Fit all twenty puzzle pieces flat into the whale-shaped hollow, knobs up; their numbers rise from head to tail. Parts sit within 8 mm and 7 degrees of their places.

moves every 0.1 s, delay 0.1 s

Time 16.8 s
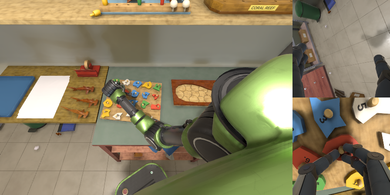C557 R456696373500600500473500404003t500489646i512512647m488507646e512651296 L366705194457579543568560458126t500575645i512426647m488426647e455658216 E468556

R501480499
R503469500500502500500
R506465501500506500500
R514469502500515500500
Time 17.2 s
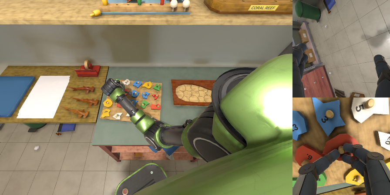C557 R456689373500600500472500404003t500489646i512512647m488507646e512650297 L366705194457579543568560458126t500575645i512426647m488426647e455658216 E468556

R522476504500524500500
R530483505500534500500
R535487506500542500500
R540488507503548501500
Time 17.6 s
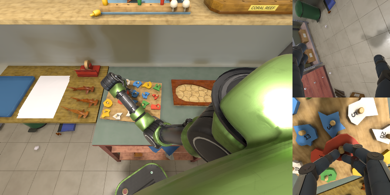C557 R462683374500600500449500414003t500489646i512512647m488507646e512649299 L366705194457579543568560458126t500575645i512426647m488426647e455658216 E468556

R544489508507552504500
R549490508515552510500
R553490507523551516500
R553491506528550522500
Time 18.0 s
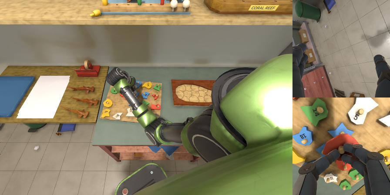C557 R475680377495599510412501452003t500489646i512512647m488507646e517651298 L366705194457579543568560458126t500575645i512426647m488426647e455658216 E468556

R551491505528549527500
R547493505524549532500
R541494505519549535500
R536495505514549538500
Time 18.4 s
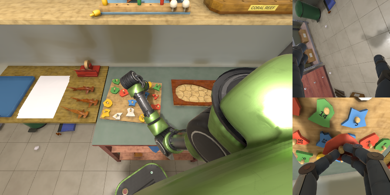C556 R490678380481588543402480500003t500489646i512512647m488507646e528656287 L366705194457579543568560458126t500575645i512426647m488426647e455658216 E468556

R532495504510549539500
R529496503506549540500
R526496502502550541500
R524497503497550541500
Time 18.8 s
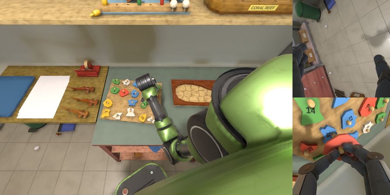C557 R499676382475573563430441541003t500489646i512512647m488507646e534658280 L366705194457579543568560458126t500575645i512426647m488426647e455658216 E468556

R523498503493549541500
R522499504489549540500
R522500503486549539500
R522500504483549537500
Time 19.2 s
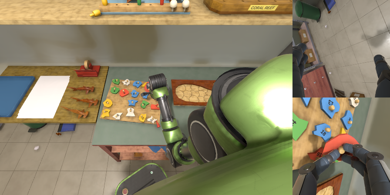C556 R507675383482569570497428569003t500489646i512512647m488507646e536658279 L366705194457579543568560458126t500575645i512426647m488426647e455658216 E468556

R523501504480549535500
R525502505476549533500
R527503506473549531500
R531503507470549528500
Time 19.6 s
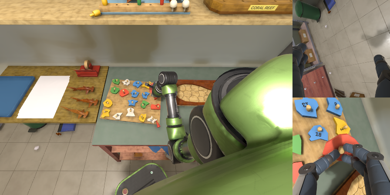C556 R513676385489577563551450570003t500489646i512512647m488507646e538657284 L366705194457579543568560458126t500575645i512426647m488426647e455658216 E468556

R534503508467549524500
R538504510465550519500
R542504511463550513500
R547505512463551506500
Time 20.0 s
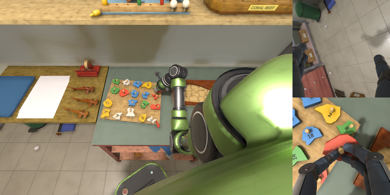C557 R525678388495594533592492537003t500489646i512512647m488507646e540655295 L366705194457579543568560458126t500575645i512426647m488426647e455658216 E468556

R549505512464552501500
R549505511473555500500
R547505510483558500500
R545506508493559499500
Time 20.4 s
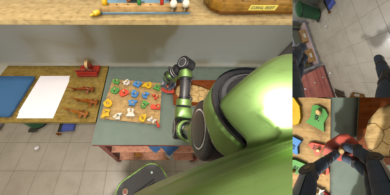C557 R540681390502600501598498483003t500489646i512512647m488507646e544651306 L366705193457579543568560458126t500575645i512426647m488426647e455658216 E468556

R542506507498558499500
R539506506501553498500
R536507506502548498500
R532510505502540498500
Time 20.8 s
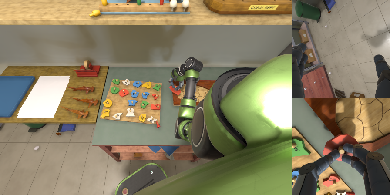C557 R553683393503600497572496431003t500489646i512512647m488507646e546652303 L366705194457579543568560458126t500575645i512426647m488426647e454658216 E468556

R527514505502533498500
R518520503501522499500
R510522501
R504518499
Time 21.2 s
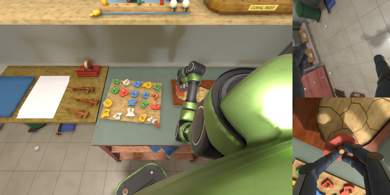C557 R559687395503600497551496414003t500489646i512512647m488507646e546653300 L366705194457579543568560458126t500575645i512426647m488426647e454658216 E468556

R501510499
hold
hold
hold
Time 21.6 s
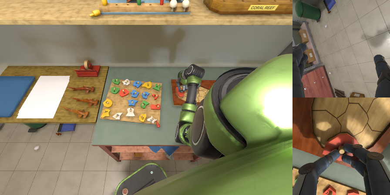C557 R560691395503600497548496413003t500489646i512512647m488507646e546653299 L366705194457579543568560458126t500575645i512426647m488426647e454658216 E468556

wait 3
R499499499
hold
hold
R500499499499502500500
R501500500498505500500
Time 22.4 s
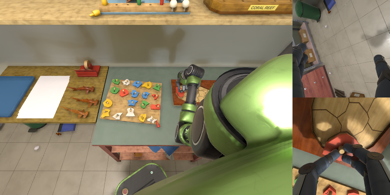C557 R560691395503600497548496413003t500489646i512512647m488507646e546653299 L366705194457579543568560458126t500575645i512426647m488426647e454658216 E468556

R501502500498506500500
R501504500498505499500
R500505499
R500505499
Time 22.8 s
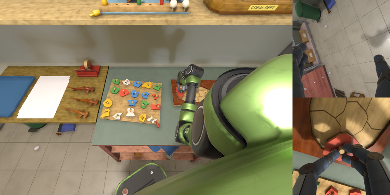C557 R560692395503600495544494410003t500489646i512512647m488507646e546653300 L366705194457579543568560458126t500575645i512426647m488426647e454658216 E468556

R500506499500500500500
R499507499
R499507499
R499507498500499500500
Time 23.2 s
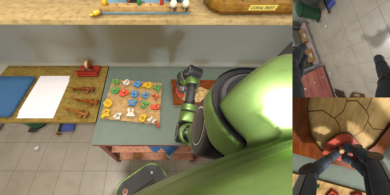C557 R560694395504600494543494410003t500489646i512512647m488507646e546653299 L366705194457579543568560458126t500575645i512426647m488426647e454658216 E468556

R499505498502499501500
R500503498505499503500
R501501498506500504500
R501500498505500503500
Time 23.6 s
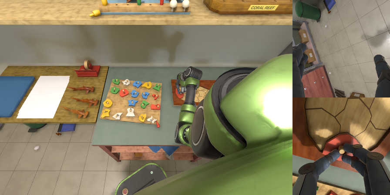C557 R559696395502600497544496410003t500489646i512512647m488507646e546654297 L366705194457579543568560458126t500575645i512426647m488426647e455658216 E468556

hold
hold
hold
Rt500501499
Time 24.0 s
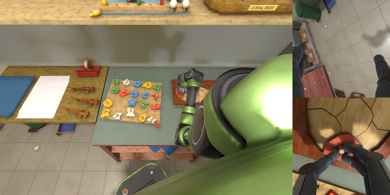C557 R560696395500600500544500410005t500488646i512513647m488508646e546654296 L366705194457579543568560458126t500575645i512426647m488426647e454658216 E468556

Rt500501500i500498499
Rt500499500i500501500m500501500
Rt500498500i500502500m500502500
Rt500497500i500504500m500504500
R500498499t500496500i500505500m500505500
R500490499t500491500i500509500m500511501
R499481499500499500500i500506500m500510501
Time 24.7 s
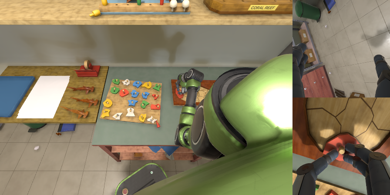C557 R559695394500600500544500410014t500484646i512518647m488513646e546654296 L366705194457579543568560458126t500575645i512426647m488426647e454658216 E468556

R494474501500498500500m500508501
R486472504500496500500i500501499
R473475508500493500500m500502500
R460479513500490500500
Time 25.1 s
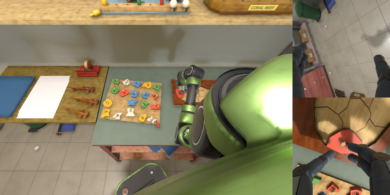C557 R556688396500600500547500412025t500478646i512521647m488520647e545653299 L366705194457579543568560458126t500575645i512426647m488426647e454658216 E468556

R445484517500486500500
R434488520500484500500
R426492523500482500500
R423497524500482501500
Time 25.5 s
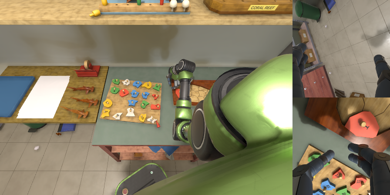C557 R538684401501600500560499420026t500478646i512521646m488521647e541651305 L366705194457579543568560458126t500575645i512426647m488426647e455658216 E468556

R422502524500482501500
R423507524500483501500
R428512522500484501500
R436515519501486501500
